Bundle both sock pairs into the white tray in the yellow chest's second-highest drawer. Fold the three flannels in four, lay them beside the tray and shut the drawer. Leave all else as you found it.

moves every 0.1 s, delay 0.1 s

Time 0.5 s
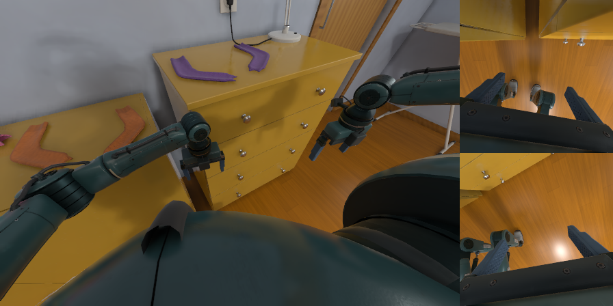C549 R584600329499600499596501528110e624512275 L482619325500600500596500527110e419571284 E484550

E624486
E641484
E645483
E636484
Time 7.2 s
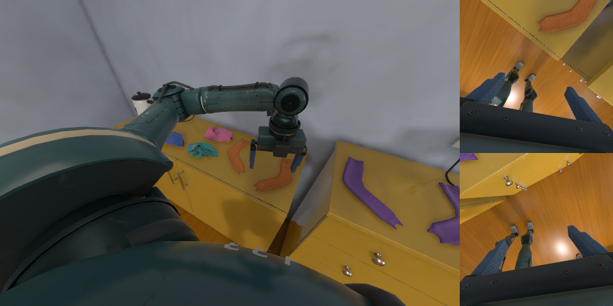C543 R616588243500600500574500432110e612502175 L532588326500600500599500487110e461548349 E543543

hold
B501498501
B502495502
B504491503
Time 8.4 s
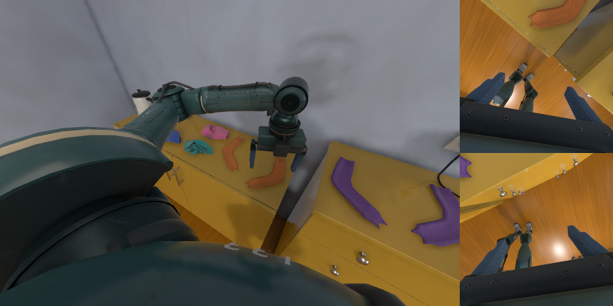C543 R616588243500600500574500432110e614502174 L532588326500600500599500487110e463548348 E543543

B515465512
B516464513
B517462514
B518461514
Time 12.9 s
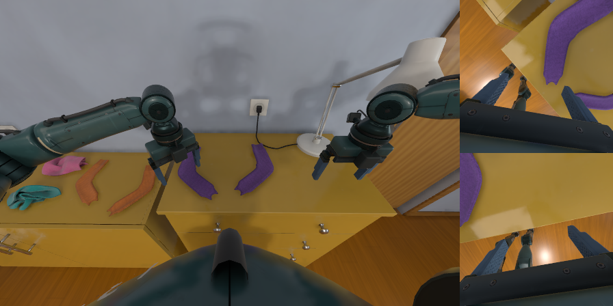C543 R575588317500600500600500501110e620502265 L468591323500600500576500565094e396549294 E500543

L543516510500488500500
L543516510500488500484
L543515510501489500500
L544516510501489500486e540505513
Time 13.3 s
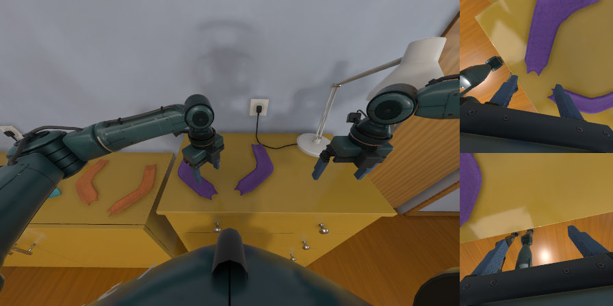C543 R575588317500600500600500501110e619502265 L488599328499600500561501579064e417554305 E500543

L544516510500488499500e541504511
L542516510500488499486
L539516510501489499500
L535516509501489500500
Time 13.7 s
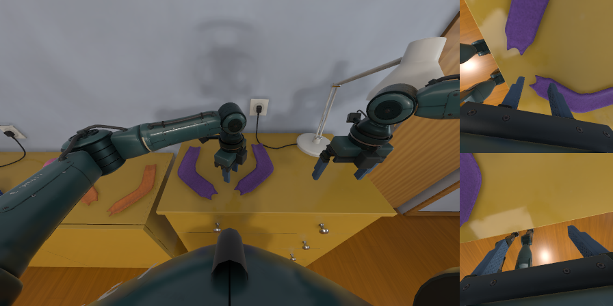C543 R575588317500600500600500501110e619502265 L504605332500600499549501587042e430556308 E500543

L526517507
L518518505
L511518504
L507518504
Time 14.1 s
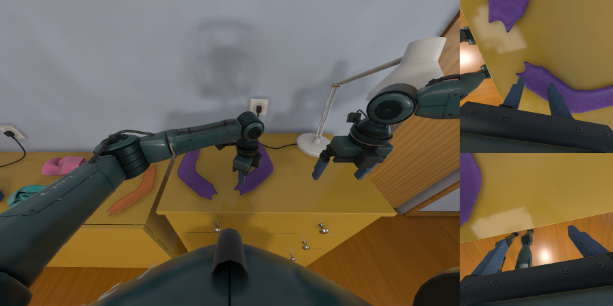C543 R575588317500600500600500501110e619502265 L515612334500600500542500591042e443559309 E500543

L505519503
L505518503
L503510502
hold
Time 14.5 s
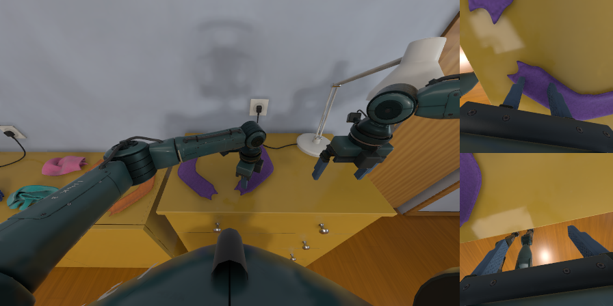C543 R575588317500600500600500501110e619502265 L517620336500600500542500591042e447563307 E500543

L500500500
L500500500500499500500
hold
hold
hold
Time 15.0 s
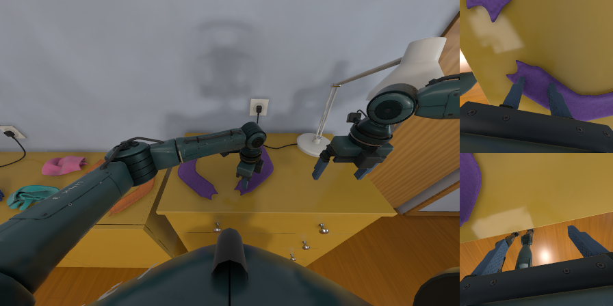C543 R575588317500600500600500501110e620502265 L517620336500600500541500591042e447563307 E500543

L500503500
L500505500
L500506500
L500506500
L500506500
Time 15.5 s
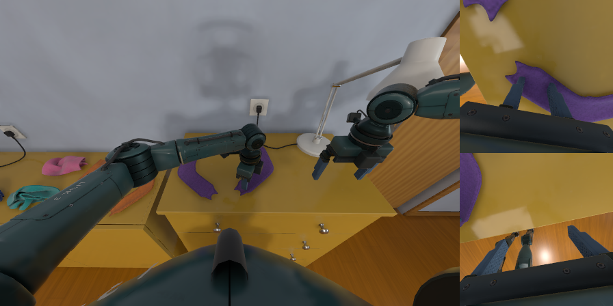C543 R575588317500600500600500501110e620502265 L517622336500600500541500591042e447564307 E500543

L500506500
L500500500
hold
hold
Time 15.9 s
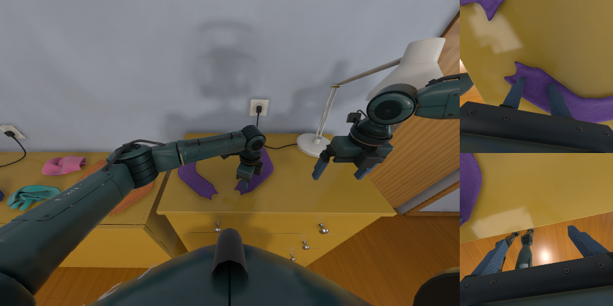C543 R575588317500600500600500501110e620502265 L517622336500600500541500591042e447564307 E500543

hold
hold
hold
hold
L499502500
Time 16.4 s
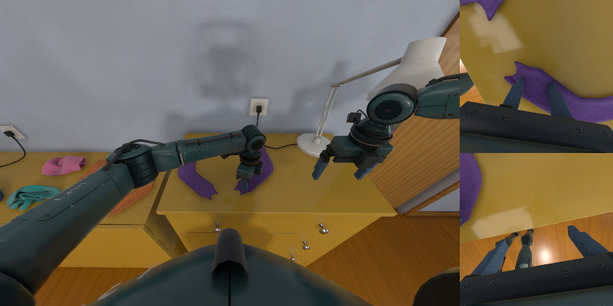C543 R575588317500600500600500501110e620502265 L517622336500600500541500591042e447564307 E500543

hold
L500503500
L500503500500500500490
L499503499500500500490
L499503500500500500490
L500503500
L500504500500500500495
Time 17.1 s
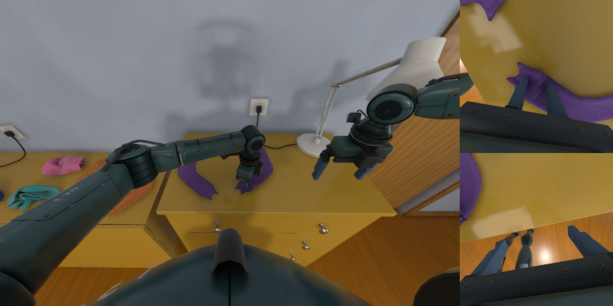C543 R575588317500600500600500501110e620502265 L517622336500600500541500591032e447565307 E500543

hold
L500503500
hold
L500503500500500500492
hold
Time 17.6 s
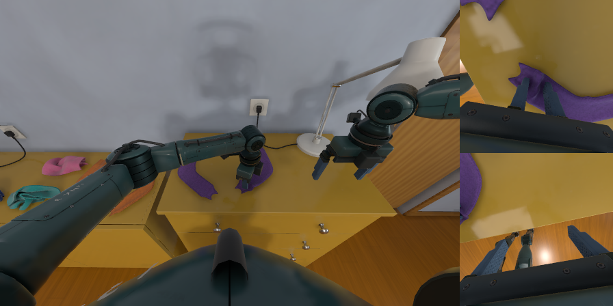C543 R575588317500600500600500501110e620502265 L517622336500600500541500591023e447565307 E500543

hold
hold
L499504500499500500493
hold
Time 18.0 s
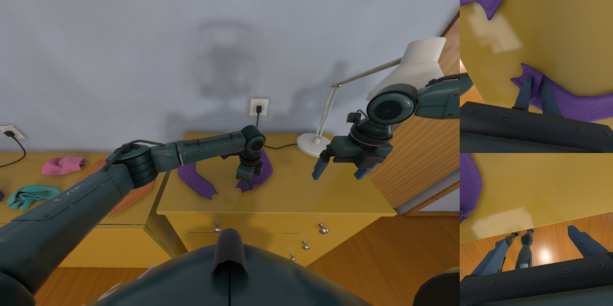C543 R575588317500600500600500501110e620502265 L517622336500600500542499591015e447565307 E500543

L499503500
hold
L500503500500500501496
hold
L500504500500500500500
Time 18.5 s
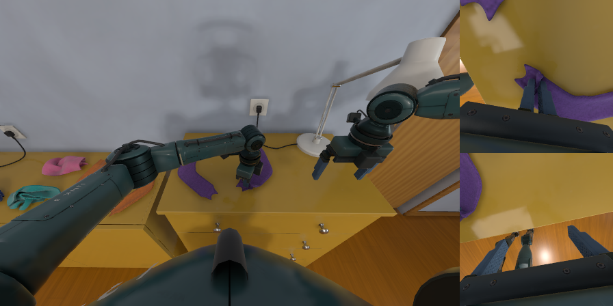C543 R575588317500600500600500501110e620502265 L517622336500600500542500591007e447565307 E500543

hold
L499503500500500500495
hold
hold
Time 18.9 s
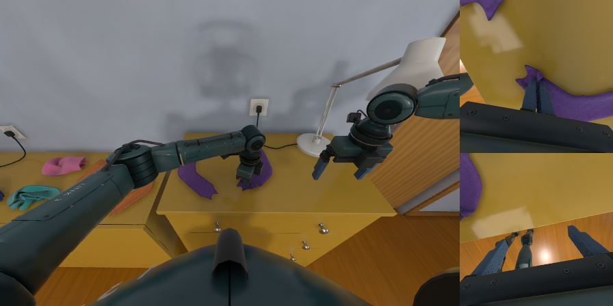C543 R575588317500600500600500501110e620502265 L517622336500600500542500591004e447565307 E500543

hold
hold
hold
L500504500
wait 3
L500488505500502500500
L501472509500505500500
L502462511500506500500
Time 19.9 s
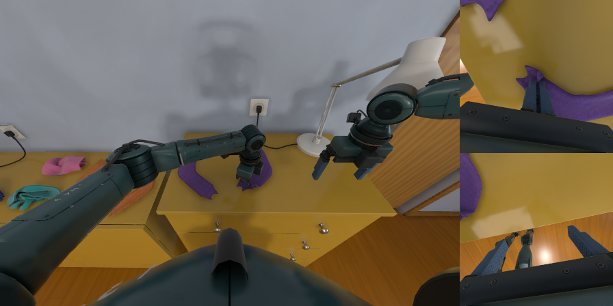C543 R575588317500600500600500501110e620502265 L517621336500600500542500591004e447564307 E500543

L502462511500506500500
L502463511500506500500
L501463511500506500500
L500464511500506500500
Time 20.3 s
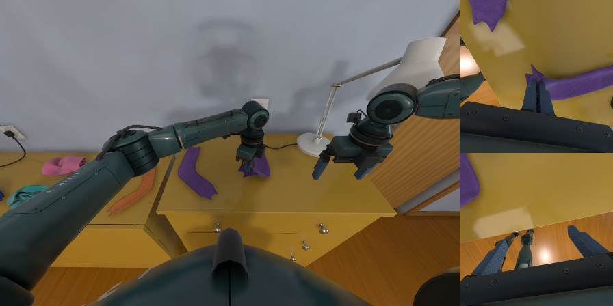C543 R575588317500600500600500501110e620502265 L518605341500600500550500586004e449556309 E500543

L499467511500507501500e505477502
L496471511501510501500
L493474511502514502500
L490478511503516502500
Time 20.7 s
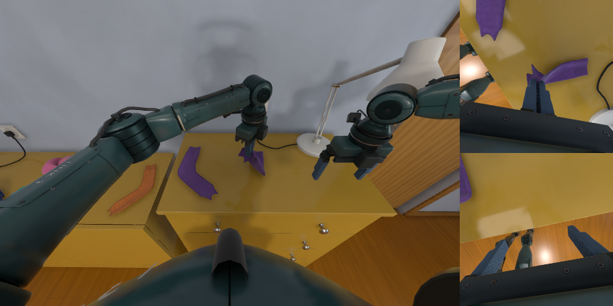C543 R575588317500600500600500501110e619502265 L517591346499600501560500580003e451547310 E500543

L489480510503516503500
L488480510503516503500
L489480510503516502500
L489480511503516502500
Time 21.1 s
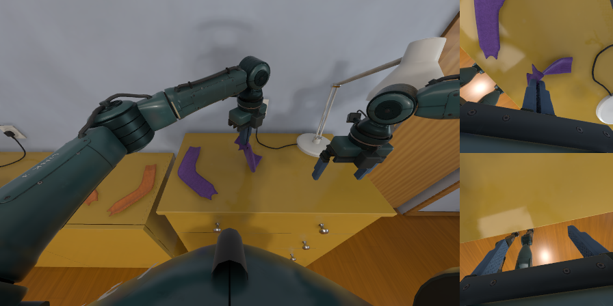C543 R575588317500600500600500501110e620502265 L512581351496600506579499562003e449540311 E500543

L488480511503517502500
L489480510503516502500
L489480510503516502500
L489481510503516503500
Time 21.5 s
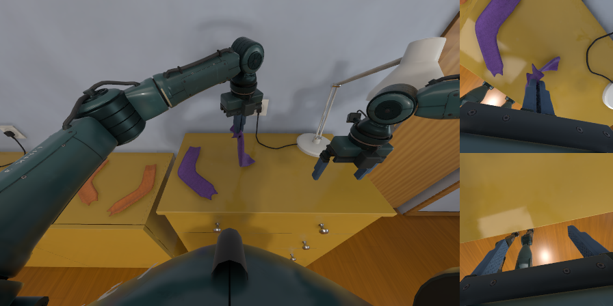C543 R575588317500600500600500501110e620502265 L507572355495599511591499541003e446534311 E500543

L489481511503516503500
L489480511503516502500
L489480510503516502500e492486498
L488482510503516502500e491486498
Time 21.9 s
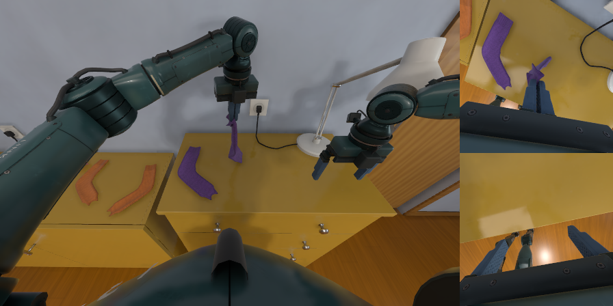C543 R575588317500600500600500501110e619502265 L503565359495599516598501521003e445531310 E500543

L487484511503516503500
L485488512502516504500
L483492512501516506500
L481496512501516507500
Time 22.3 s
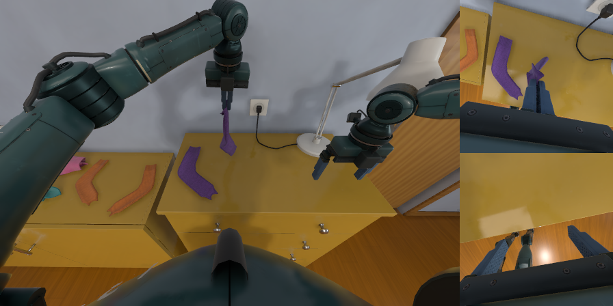C543 R575588317500600500600500501110e620502265 L497558364495598521600505498003e442526310 E500543

L480497512501516507500
L479497513501516507500
L480497513501515507500
L480498513501515507500
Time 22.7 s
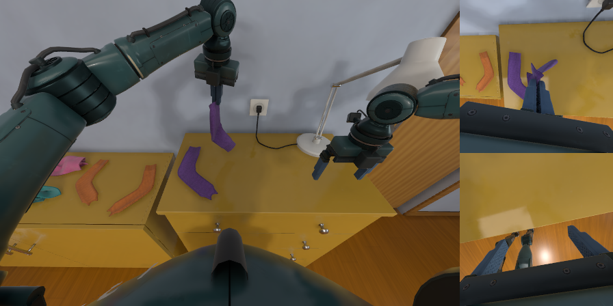C543 R575588317500600500600500501110e620502265 L489556369491597523595515475003e439525309 E500543

L480498513501516507500
L479498513501516508500
L479498513501516508500
L480497513500516507500
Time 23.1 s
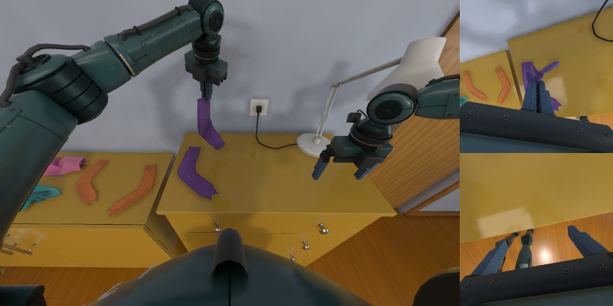C543 R575588317500600500600500501110e620502265 L480555375486595527585526454003e436524309 E500543

L481497513500516507500
L480497513501515507500
L480498513501516507500
L480497513501516507500
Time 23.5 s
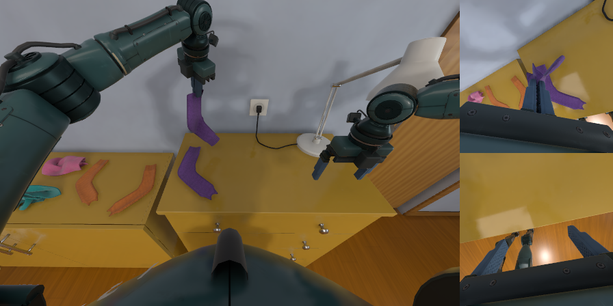C543 R575588317500600500600500501110e619502265 L472554380483594531569534436003e433523308 E500543

L480497513501516507500
L480497513501516507500e490497497
L482498512501514507500e492496497
L488498508501509504500
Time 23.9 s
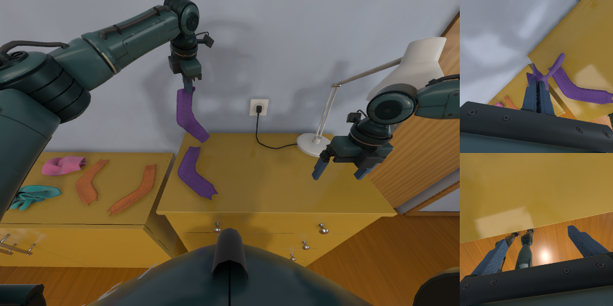C543 R575588317500600500600500501110e620502265 L463553386482591536548540422003e429522308 E500543

hold
hold
L501500500500500501500
hold
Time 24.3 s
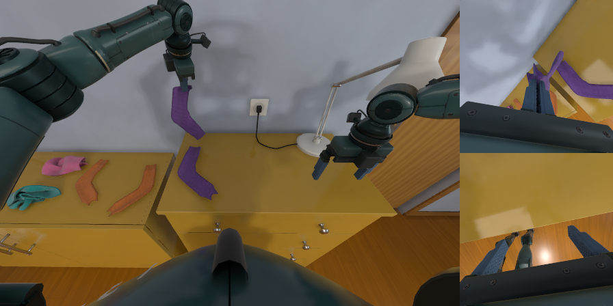C543 R575588317500600500600500501110e619502265 L460552388481590538541543419003e428522307 E500543

hold
hold
L500500499
hold
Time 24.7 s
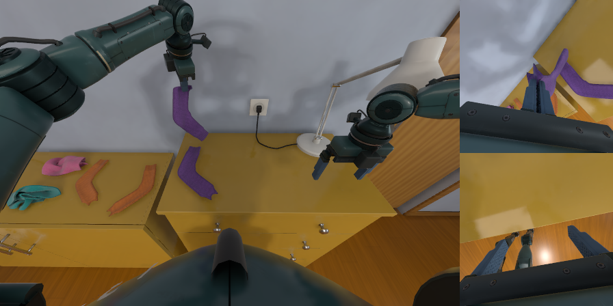C543 R575588317500600500600500501110e620502265 L460553388481590538540543419003e428522307 E500543

hold
hold
hold
hold
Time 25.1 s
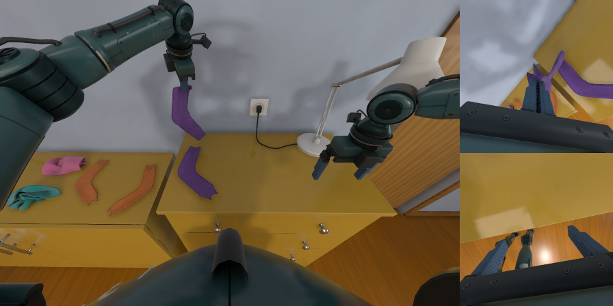C543 R575588317500600500600500501110e620502265 L460553388481590538540543419003e428522307 E500543

hold
hold
hold
hold
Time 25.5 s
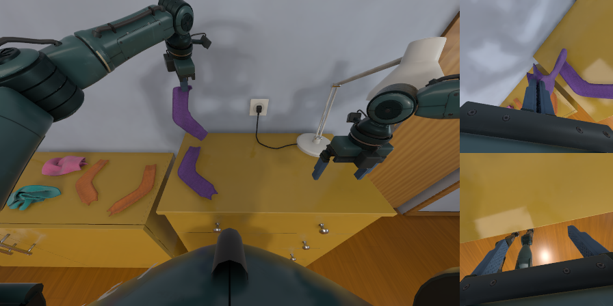C543 R575588317500600500600500501110e620502265 L460553388481590538540543419003e428522307 E500543

hold
hold
hold
hold
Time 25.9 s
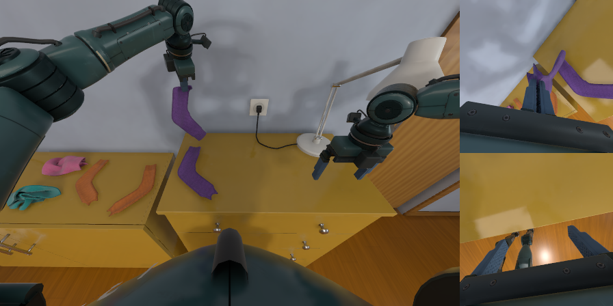C543 R575588317500600500600500501110e620502265 L460553388481590538540543419003e428522307 E500543

hold
hold
hold
hold
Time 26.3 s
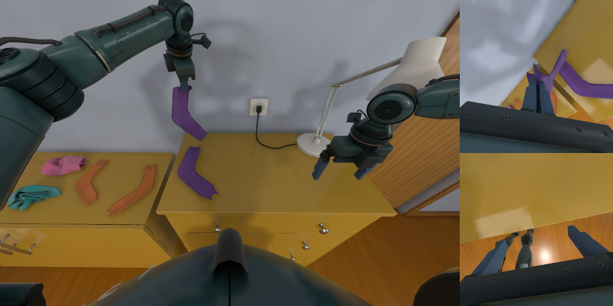C543 R575588317500600500600500501110e620502265 L460553388481590538540543419003e428522307 E500543

hold
hold
hold
hold
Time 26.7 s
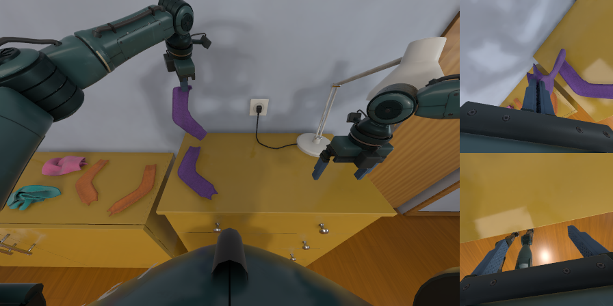C543 R575588317500600500600500501110e620502265 L460553388481590538540543419003e428522307 E500543

hold
L491503502
L483506503
L479507504499501499500
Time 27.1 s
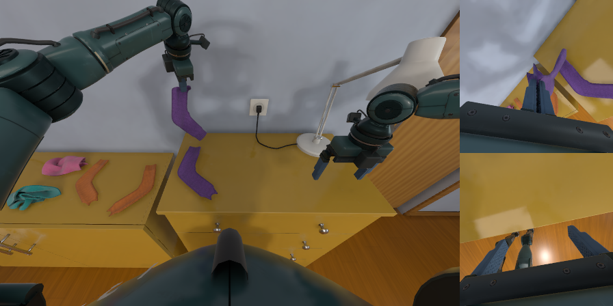C543 R575588317500600500600500501110e619502265 L457554388481590538540543419003e426523307 E500543

L480507504
L481507504
L484508503
L488509501
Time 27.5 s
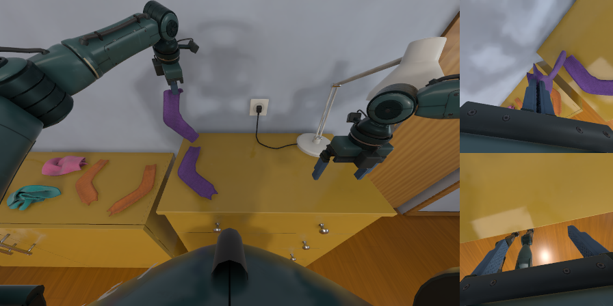C543 R575588317500600500600500501110e620502265 L450556390482591538540542418003e422524306 E500543

L493511500
L497513498
L500514495
L504516490499499500500
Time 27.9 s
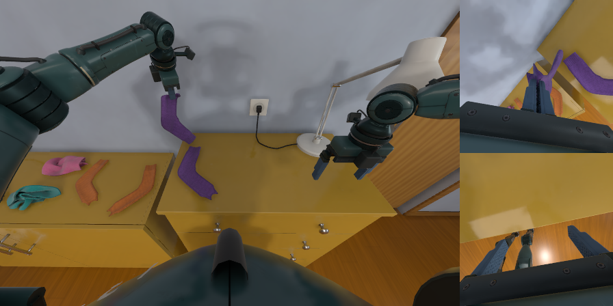C543 R575588317500600500600500501110e620502265 L447561389482591538540542418003e419527306 E500543

L506517486
L508517483499500499500
L509517482498500498500e488504495
L510518481e491504497
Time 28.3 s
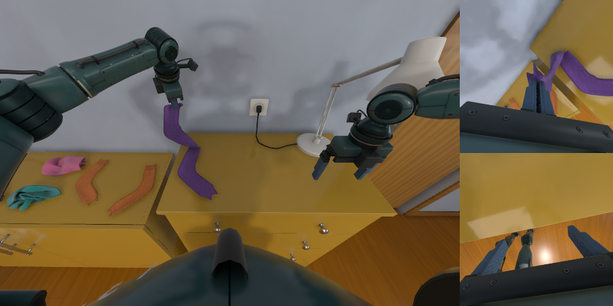C543 R575588317500600500600500501110e620502265 L450568383482591537541541418003e414531304 E500543

L510518481498499499500
L510518480498499499500
L509518481498499499500
L510518481498500499500
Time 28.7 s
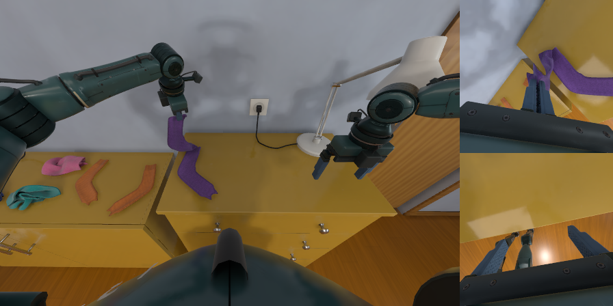C543 R575587317500600500600500501110e620502264 L454576375483592534543538418003e410533303 E500543

L510518481498500499500
L510518481
L510518481498499499500
L510518481
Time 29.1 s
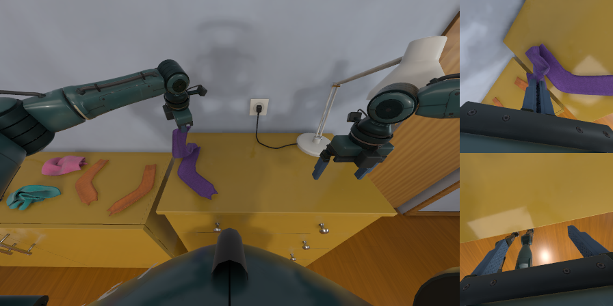C543 R575587317500600500600500501110e620502264 L458583367484593532544536418003e408537302 E500543

L510518482498499499500
L510518482498499499500
L510519482497499498500
L510520482497498498500
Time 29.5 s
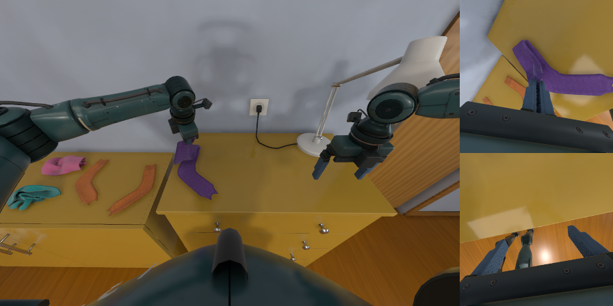C543 R575587317500600500600500501110e620502264 L463591359485594530546533417003e407540302 E500543

L510520482497497498500
L510519483497498498500
L510519483497498498500e501506500
L510520482497498498500
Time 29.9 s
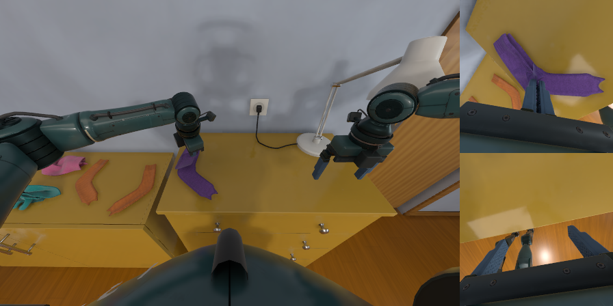C543 R575587317500600500600500501110e620502264 L467600351487596525550528418003e407545301 E500543

L510520482497498499500
L510520482497498499500
L510519483497498498500
L510519483497498498500
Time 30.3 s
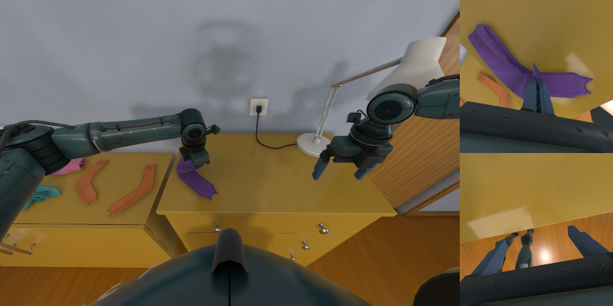C543 R575588317500600500600500501110e619502265 L471608344488597521553524419003e408549302 E500543

L510517485497497498500
L509515487497497498500
L508514488498498498500
L507513489498498498500
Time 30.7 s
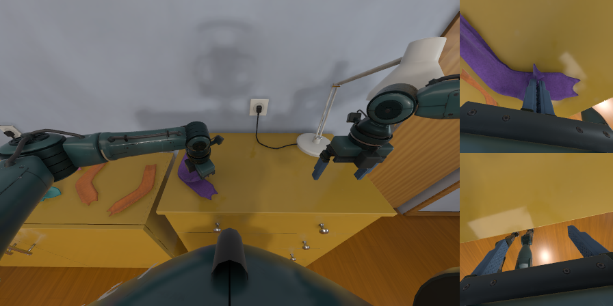C543 R575588317500600500600500501110e619502265 L475615338490598517557519420003e410554302 E500543

L506511491498498499500
L504506494
L501502498
hold
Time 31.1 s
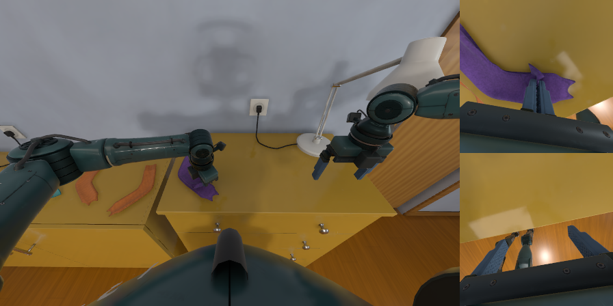C543 R575588317500600500600500501110e619502265 L477619334491598515558517421003e411557302 E500543

hold
hold
L503500497499498499500
L507501493498496499500
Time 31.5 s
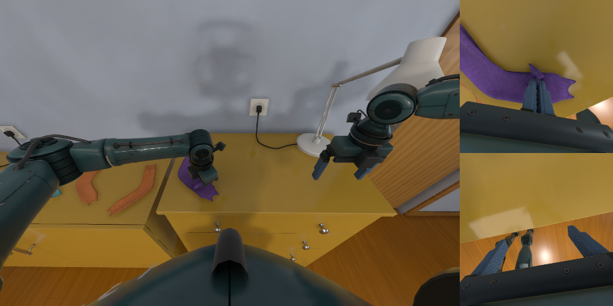C543 R575588317500600500600500501110e620502265 L477619334491599515559517421003e411557301 E500543

L509502491498495499500
L508502492498495499512
L505501495
L502500498
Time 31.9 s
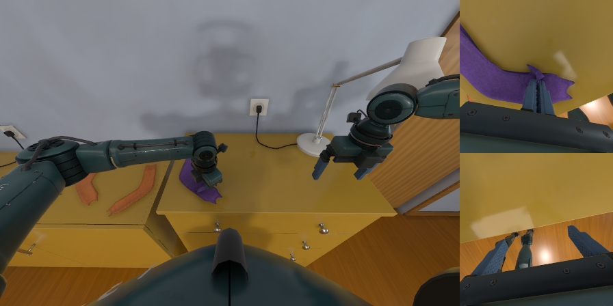C543 R575588317500600500600500501110e619502265 L481620331492599511564514425009e413558302 E500543

hold
L500500500500500500515
hold
hold
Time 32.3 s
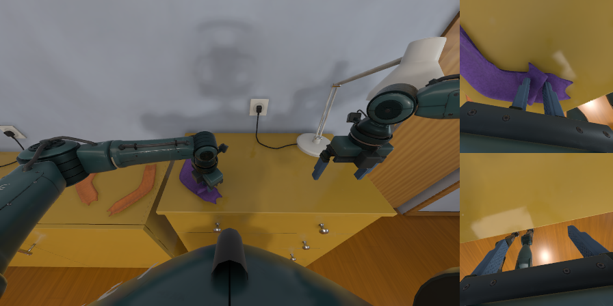C543 R575588317500600500600500501110e620502265 L481620331492599511564514425029e413558302 E500543

hold
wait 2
L501492499
L503484497
L503482497
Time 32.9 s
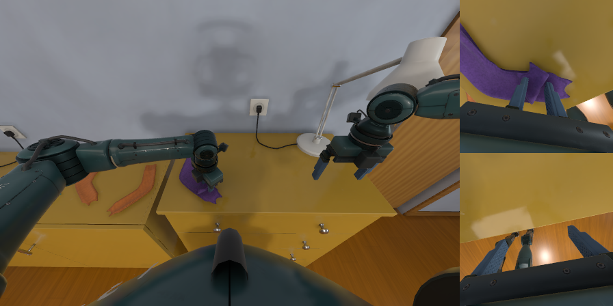C543 R575588317500600500600500501110e620502264 L481616330492599511564514425030e413557302 E500543

L502484497500499500505
L501485498499493499500
L501487499499486498507e499493501
L500490500499483497500
